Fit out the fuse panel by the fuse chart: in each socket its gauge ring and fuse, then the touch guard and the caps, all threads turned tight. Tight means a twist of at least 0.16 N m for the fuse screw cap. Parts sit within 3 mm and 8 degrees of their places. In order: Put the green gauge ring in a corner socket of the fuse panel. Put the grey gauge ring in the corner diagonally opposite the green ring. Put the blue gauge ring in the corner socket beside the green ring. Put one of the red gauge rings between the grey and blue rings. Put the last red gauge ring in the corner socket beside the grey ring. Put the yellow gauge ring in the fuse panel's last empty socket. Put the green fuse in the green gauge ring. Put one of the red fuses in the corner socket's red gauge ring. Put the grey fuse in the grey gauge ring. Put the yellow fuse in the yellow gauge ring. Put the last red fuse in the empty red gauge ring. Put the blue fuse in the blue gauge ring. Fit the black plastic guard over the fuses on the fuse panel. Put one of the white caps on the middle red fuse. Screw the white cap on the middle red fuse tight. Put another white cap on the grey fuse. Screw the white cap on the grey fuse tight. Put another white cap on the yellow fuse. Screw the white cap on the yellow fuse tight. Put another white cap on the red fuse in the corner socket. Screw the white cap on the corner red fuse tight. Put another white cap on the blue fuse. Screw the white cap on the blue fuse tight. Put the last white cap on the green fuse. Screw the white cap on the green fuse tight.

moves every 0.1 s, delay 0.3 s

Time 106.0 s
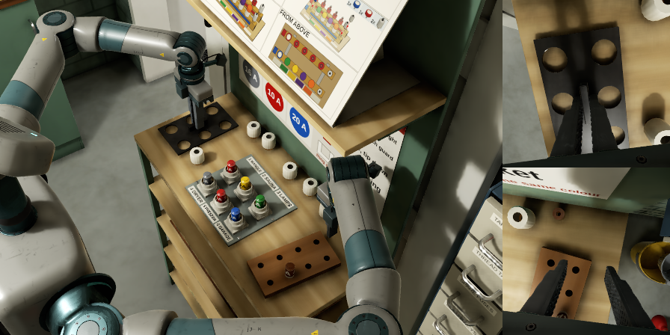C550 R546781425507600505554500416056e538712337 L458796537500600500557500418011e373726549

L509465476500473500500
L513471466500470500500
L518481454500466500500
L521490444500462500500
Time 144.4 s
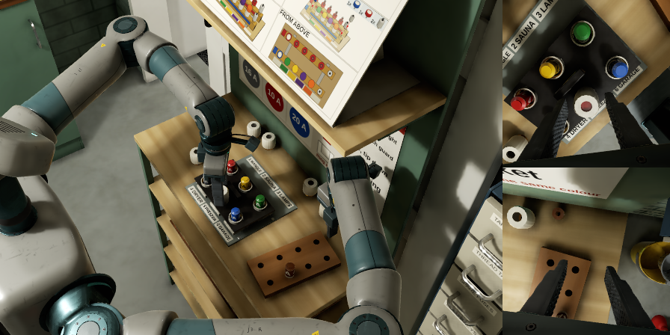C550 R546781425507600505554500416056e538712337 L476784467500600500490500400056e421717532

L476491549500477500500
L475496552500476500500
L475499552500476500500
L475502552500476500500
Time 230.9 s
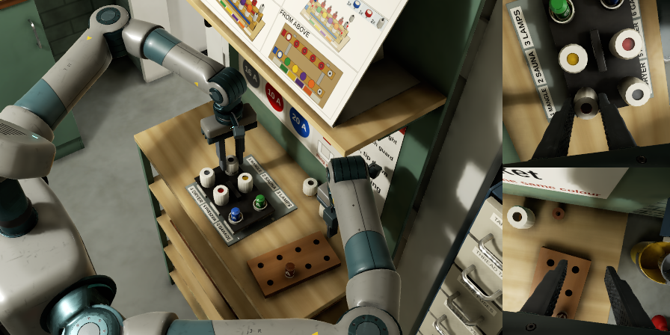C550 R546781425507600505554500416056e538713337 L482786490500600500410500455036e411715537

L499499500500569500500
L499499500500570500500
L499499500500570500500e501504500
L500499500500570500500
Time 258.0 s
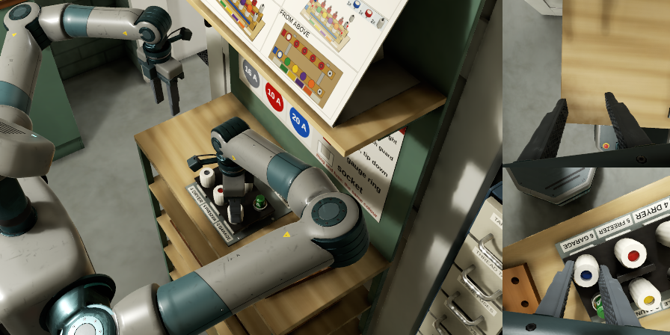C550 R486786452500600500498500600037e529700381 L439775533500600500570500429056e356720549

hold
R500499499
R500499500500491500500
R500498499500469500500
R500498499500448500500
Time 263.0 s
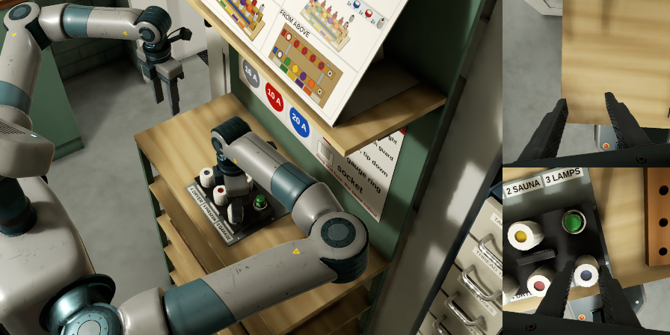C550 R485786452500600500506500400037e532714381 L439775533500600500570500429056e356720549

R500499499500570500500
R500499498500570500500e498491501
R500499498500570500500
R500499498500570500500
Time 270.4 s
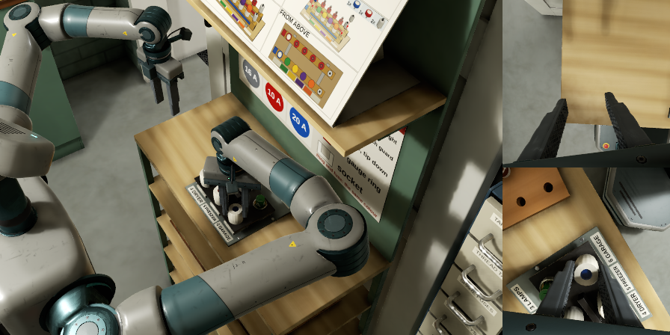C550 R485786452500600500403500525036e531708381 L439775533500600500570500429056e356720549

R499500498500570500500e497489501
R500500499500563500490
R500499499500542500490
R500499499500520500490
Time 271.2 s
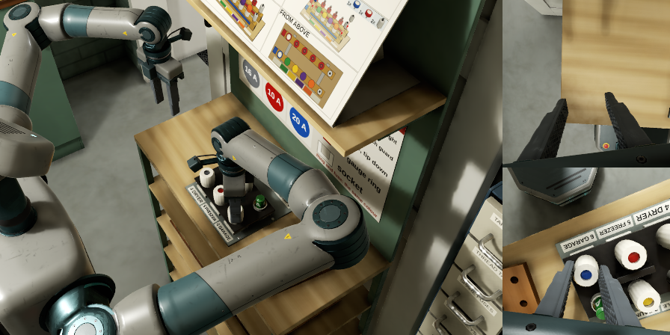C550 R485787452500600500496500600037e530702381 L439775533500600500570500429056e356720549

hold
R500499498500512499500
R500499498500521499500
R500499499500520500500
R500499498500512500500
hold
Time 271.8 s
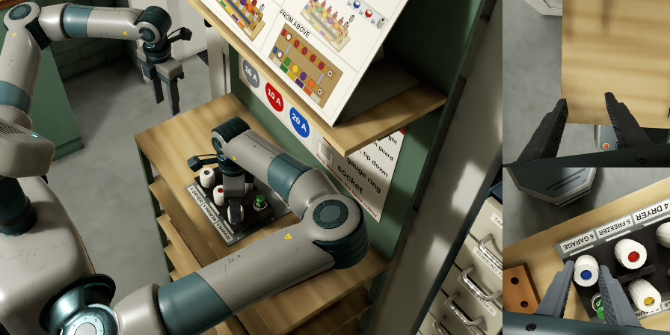C550 R485787452500600500502500600037e529701382 L439775533500600500570500429056e356720549

hold
hold
R500499498500512500500
R500499498500521500500
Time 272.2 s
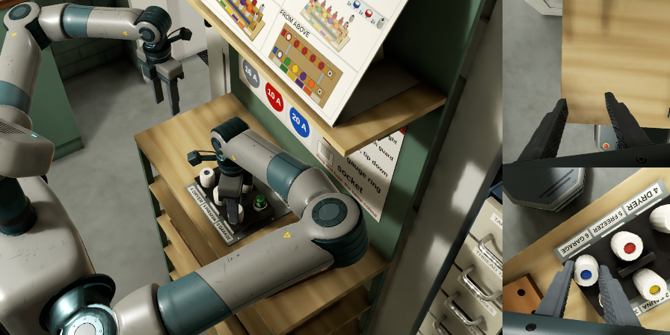C550 R485787452500600500516500599037e529701381 L439775533500600500570500429056e356720549

R500499498500520500500
hold
hold
hold
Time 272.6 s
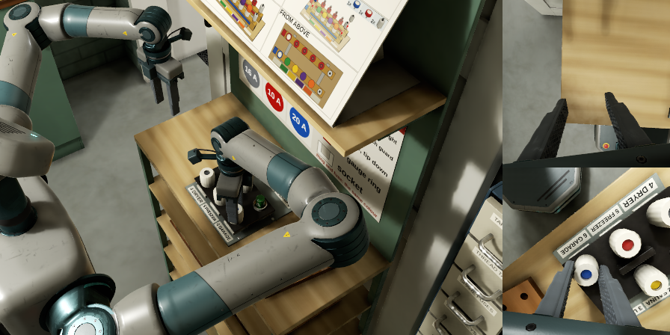C550 R486787452500600500526500596037e529700381 L439775533500600500570500429056e356720549

hold
R498499499500501500520
hold
R499499499
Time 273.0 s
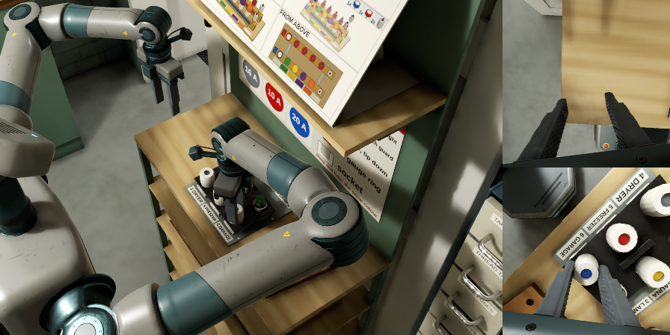C550 R486787452500600500535500594036e529700381 L439775533500600500570500429056e356720549

hold
R500495499
R500486499
R503480501501489500500
R510479505501469499500e500495496
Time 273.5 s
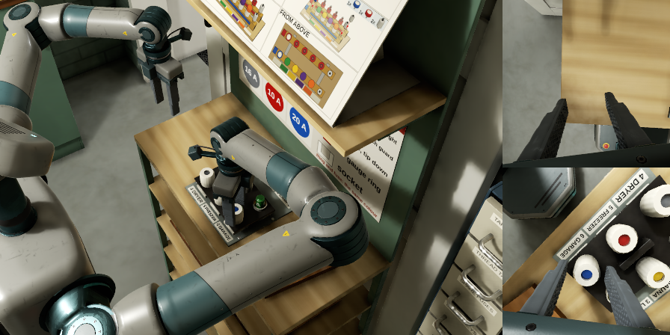C550 R485786452500600500535500594056e529700382 L439775533500600500570500429056e356720549

R517483508500450498500e502502497
R523489511500439498500e503508499
R526494512500437498500
R526497513500437497500
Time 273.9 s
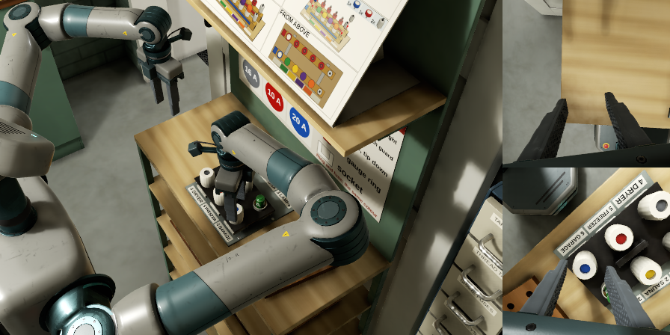C550 R487781453501600501516499599056e529698380 L439775533500600500570500429056e356720549

R526498513500438497500
R525499513500438496500
R526499513499438496500
R526499513499438496500
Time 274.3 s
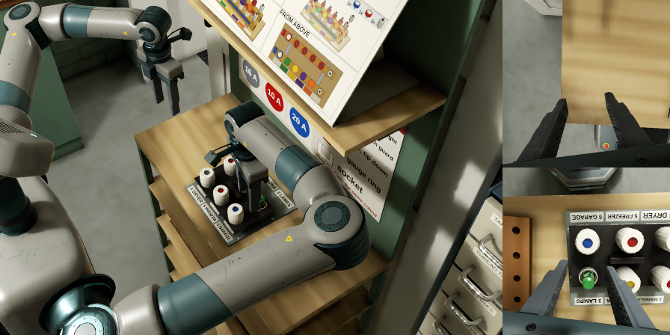C550 R496779458502600502445500583056e530702380 L439775533500600500570500429056e356720549

R526499513498438496500e500508504
R526499513498438496500
R526499513498438496500
R525499513498438495500
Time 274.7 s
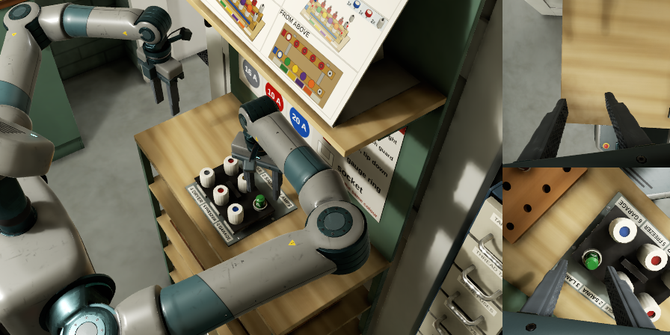C550 R504778462505600503406503534056e531705381 L439775533500600500570500429056e356720549

R525499512497438495500
R526499512497438495500
R526499513497439495500
R526500513497439495500e498505508
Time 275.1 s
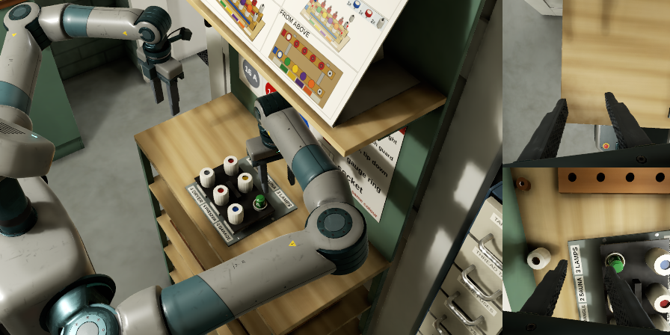C550 R514778468507600504412508453056e531709382 L439775533500600500570500429056e356720549

R526501513496439494500
R526503513495438493500
R525507512495437493500
R522513511496443494500
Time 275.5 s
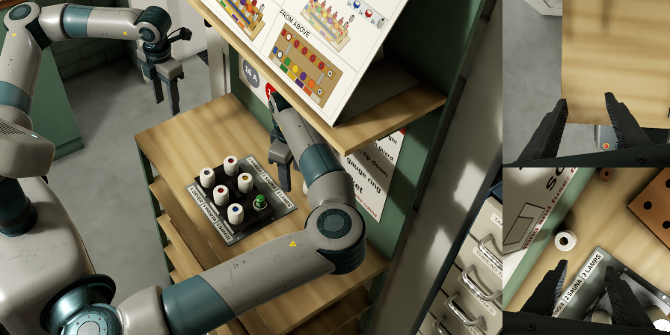C550 R523779473508599506466508406056e530710384 L439775533500600500570500429056e356720549

R518519508496453495500
R512521505497469497500
R506518502499484498500
R502511500
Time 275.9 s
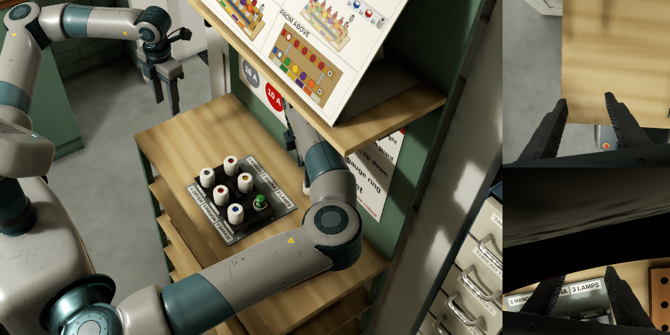C550 R530781477511599507529503404056e530713387 L439775533500600500570500429056e356720549

R500505499
hold
hold
hold
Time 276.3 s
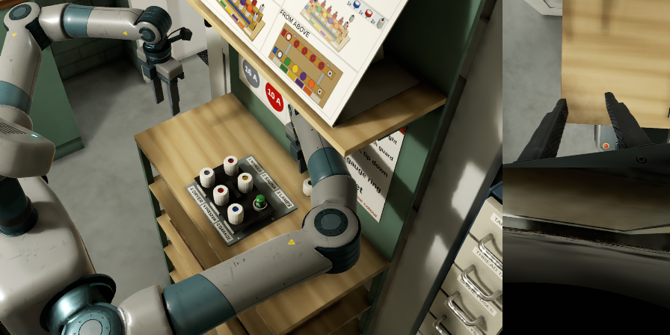C550 R534788478511599508554500416056e530717388 L439775533500600500570500429056e356720549

R500509498
R500519498
R500523498
R499519499
R499510499
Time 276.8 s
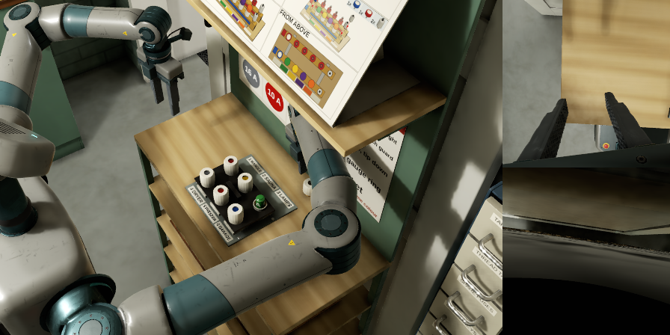C550 R534788478512599508554500416056e530718388 L439775533500600500570500429056e356720549

hold
hold
hold
R500499498500500500460
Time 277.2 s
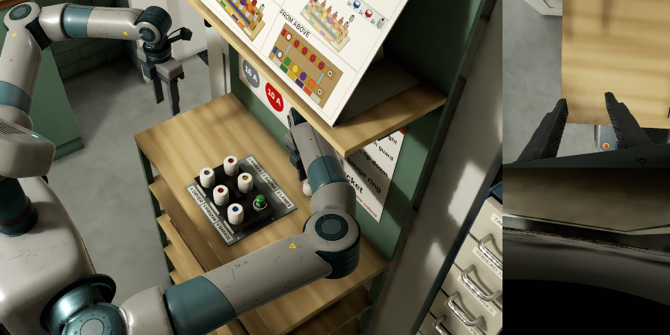C550 R534796478511599508554500416056e530722388 L439775533500600500570500429056e356720549

R500499498500500500460
R500499499500500500460
R500499499500500500490
R499494499500500500490
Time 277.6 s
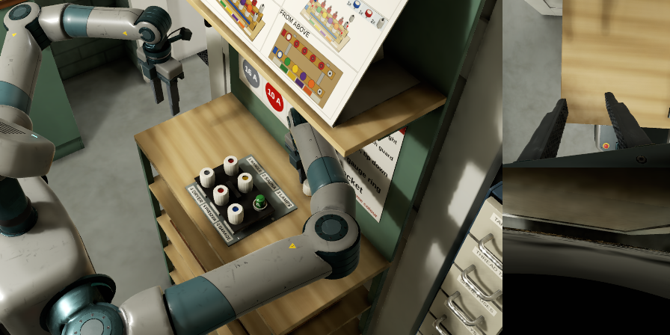C550 R534796478512599508554500416036e530722388 L439775533500600500570500429056e356720549

R499486498500500500490
R498474498500495500500
R497463497500486500500
R493456495499476501500
R488454493499469501500
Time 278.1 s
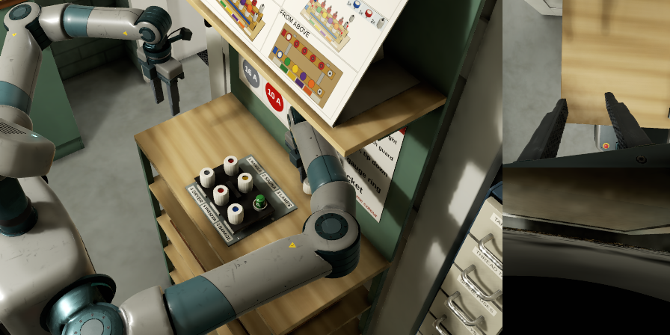C550 R534792478512599508555500416036e530720388 L439775533500600500570500429056e356720549

R480457489499464501500
R469465484499461501500
R458474478499457501500e504488484
R449486473500454501500e506494481
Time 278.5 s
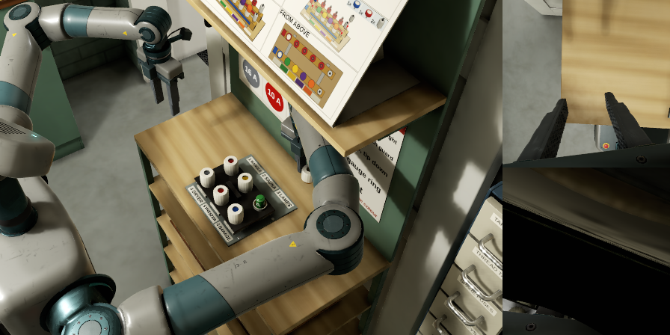C550 R530777477508599510579500439036e531713384 L439775533500600500570500429056e356720549

R445494471501454500500
R445500471502456500500
R453502476501466500500
R467504482500480501500
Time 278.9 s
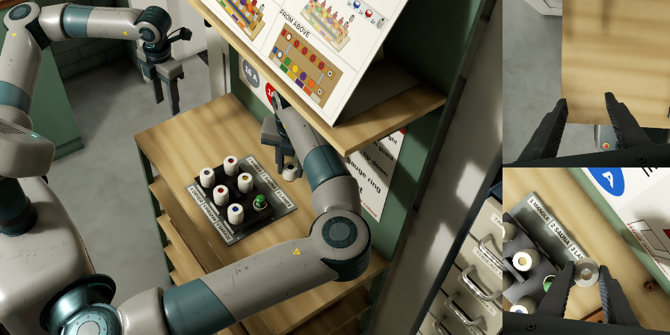C550 R514771469502599513599500487036e533709377 L439775533500600500570500429056e356720549

R480504489
R490503494500498501500
hold
hold
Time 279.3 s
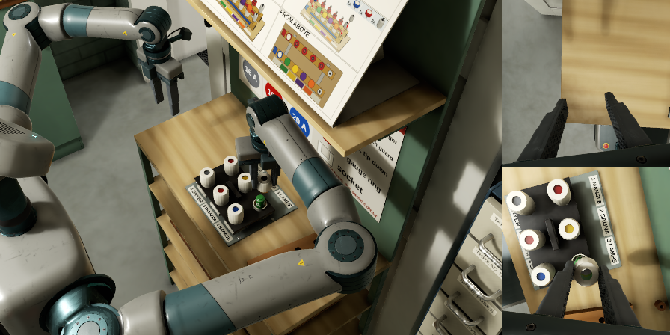C550 R502772463498599514599499517036e534711374 L439775533500600500570500429056e356720549

hold
R499507499
R499514499
R500520499
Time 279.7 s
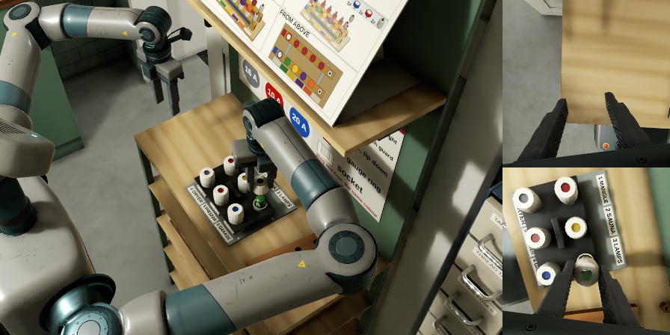C550 R501773462498599514598500517036e534711374 L439775533500600500570500429056e356720549

R500521499
R500521498
R500521498
R500517498
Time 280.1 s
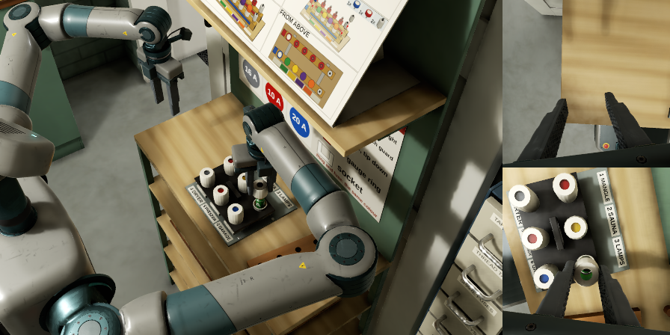C550 R500778462498599514598500517036e535715374 L439775533500600500570500429056e356720549

R500513499500503500500
R500507499500521500500
R500503499500541500500e498493505
R500501499500556500500
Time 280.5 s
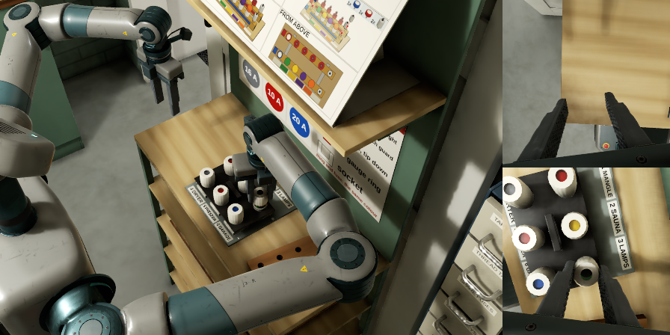C550 R500785462498599514599500517036e535719374 L439775533500600500570500429056e356720549

R500502499500562500500
R500502498500564500500
R500502498500566500500
R500502498500568500500
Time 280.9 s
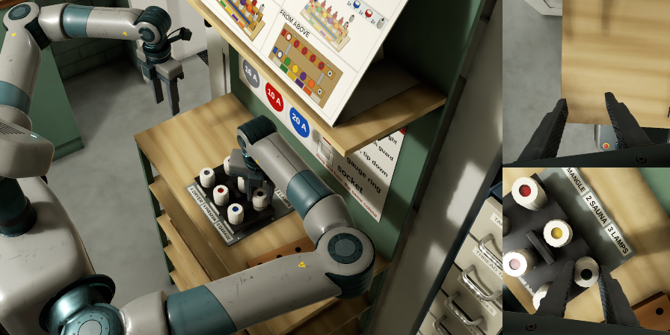C550 R501785462504599513596500471036e534717376 L439775533500600500570500429056e356720549

R500502498500569500500
R500502498500570500500
R500502498500570500500e491495520
R500502498500571500500
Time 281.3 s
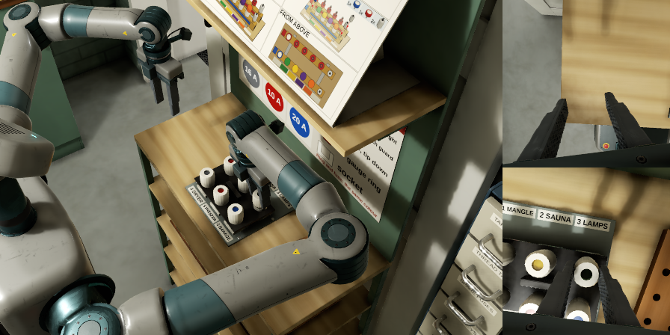C550 R501786462513599505538500408036e532714383 L439775533500600500570500429056e356720549

R500502498500571500500
R500502498500571500500
R500502497500570500500
R500502497500570500500
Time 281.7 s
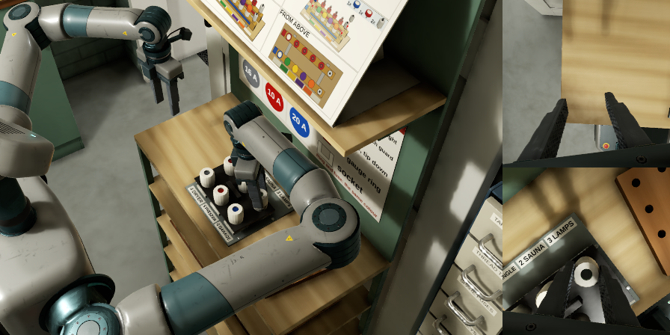C550 R501786462513599495467500406036e529712388 L439775533500600500570500429056e356720549

R500502497500571500500
R499502498500571500500
R499502498500571500500e502498495
R499502498500571500500
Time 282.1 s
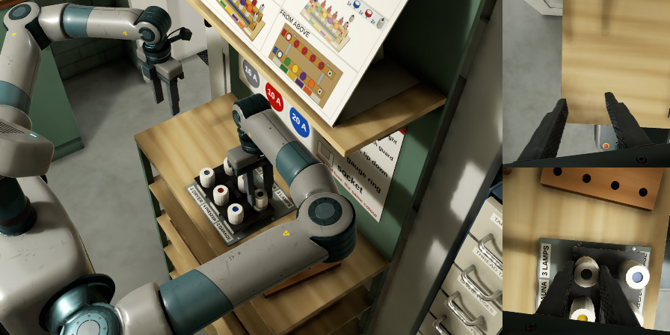C550 R501786462504599487404500470036e528713391 L439775533500600500570500429056e356720549

R499502498500571500500
R499502498500571500500
R499502498500570500500
R499502498500570500500
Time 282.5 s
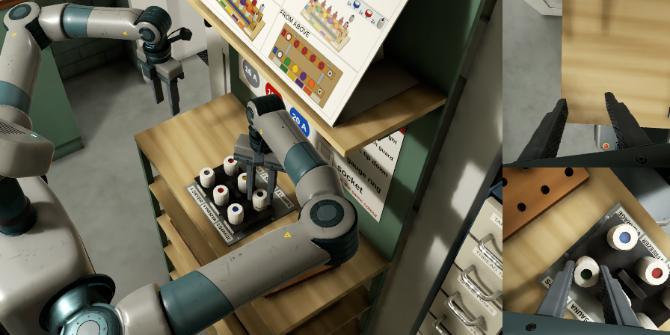C550 R500786462493599488414500551036e529712388 L439775533500600500570500429056e356720549

R499502498500571500500
R499502498500559500500
R499502498500536500500
hold
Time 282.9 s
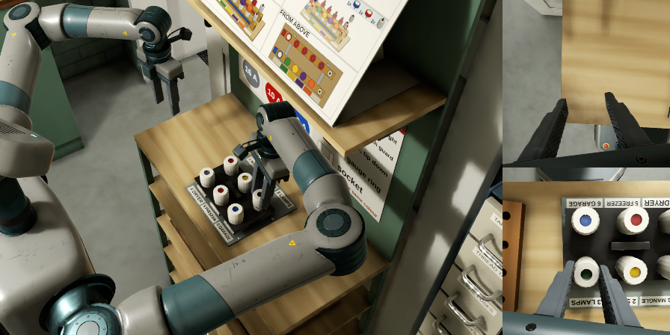C550 R500786462487599496470500595036e531711383 L439775533500600500570500429056e356720549

hold
hold
hold
R499502498500501500511
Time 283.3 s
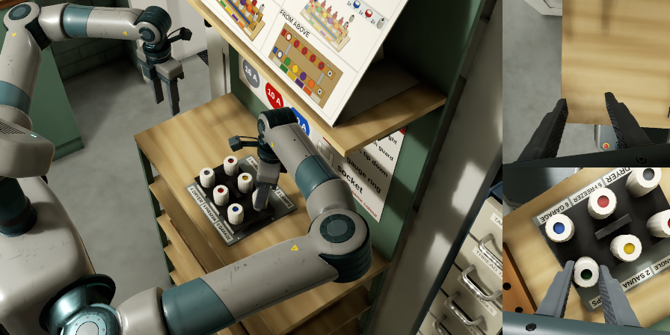C550 R500786462486599502511500599036e532709379 L439775533500600500570500429056e356720549

hold
hold
hold
R500498498502487500500
R500498498504466499500
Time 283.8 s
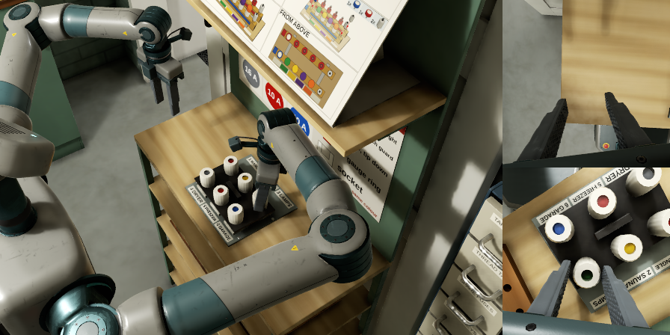C550 R500787462486599502512500599047e532709379 L439775533500600500570500429056e356720549

R500499499507446498500e501509502
R500499499508436497500
R500499499508432497500
R500498499508432497500
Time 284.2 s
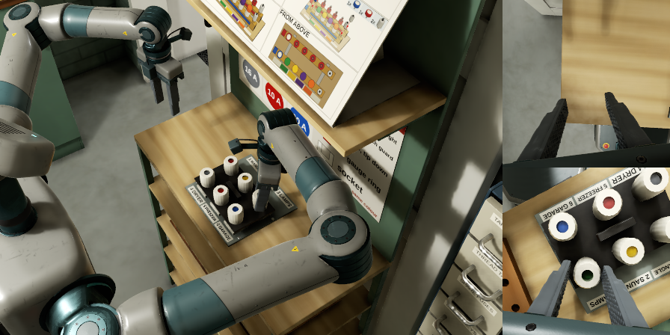C550 R500786462487599502498498600047e532710379 L439775533500600500570500429056e356720549

R500498498508431497500
R500499499507431497500
R500499498507431497500e500506502
R500499499506431497500
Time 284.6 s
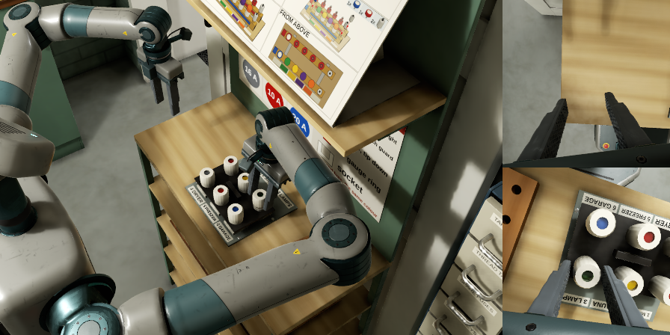C550 R500786462489599501428491569047e533713380 L439775533500600500570500429056e356720549

R500499498506431497500
R500499499505431498500
R500499499505431498500
R500499499505432498500
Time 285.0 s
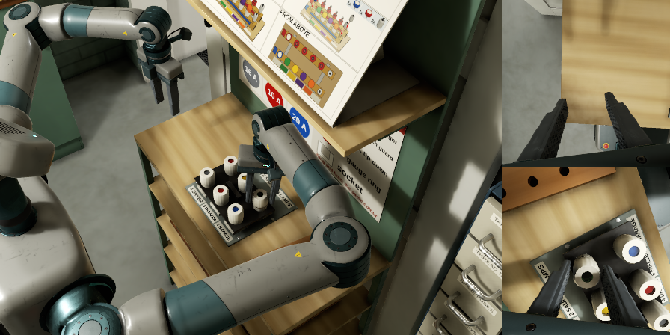C550 R501786462492600501402492484047e533716380 L439775533500600500570500429056e356720549

R500499498504431497500
R500499498504431497500e499504504
R500499499503431497500
R499499499503431498500
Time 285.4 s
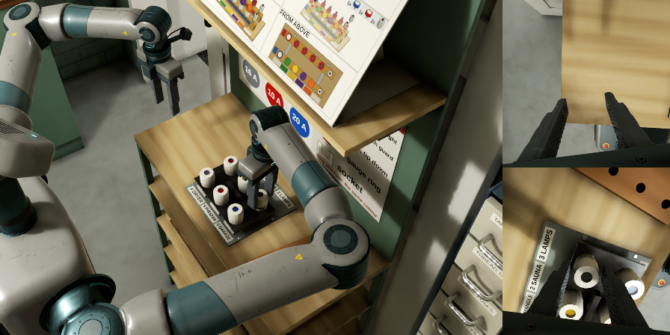C550 R501786462493600501445497417047e533719381 L439775533500600500570500429056e356720549

R499500499502431498500
R500500499502431498500
R500499499502431498500
R499499499502431498500e499502503
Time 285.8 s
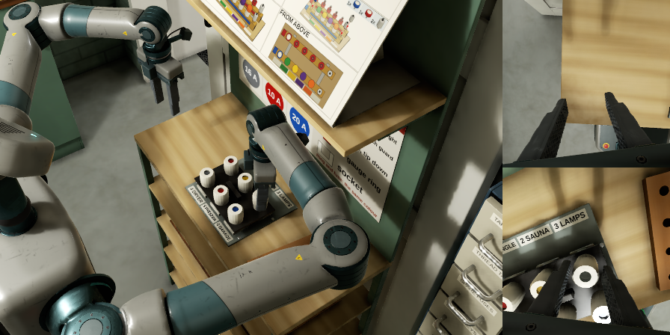C550 R501786462496600501524502403047e533720381 L439775533500600500570500429056e356720549

R499499498501431498500
R500499498501431497500
R500499498500443498500
R500500499500465499500
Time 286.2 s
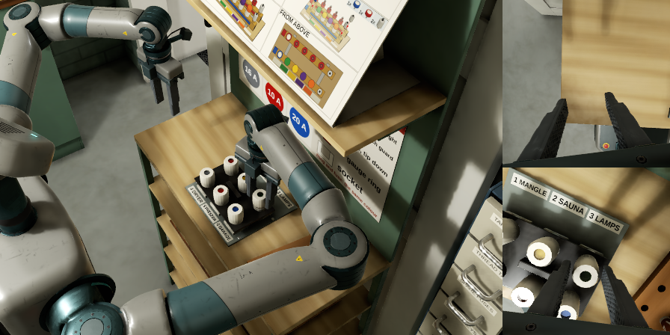C550 R501786462498600500582502442047e533721382 L439775533500600500570500429056e356720549

hold
R500499499
hold
hold
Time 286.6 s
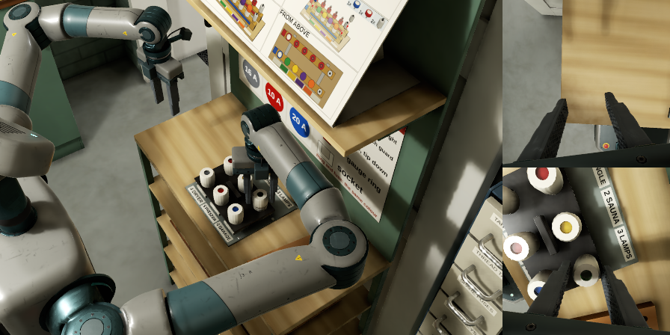C550 R501786462500600500600500509047e532722383 L439775533500600500570500429056e356720549

R499499498500500500460
R499499499500500500460
R500499499500500500460
R500499499500500500490
R500499499500504500490
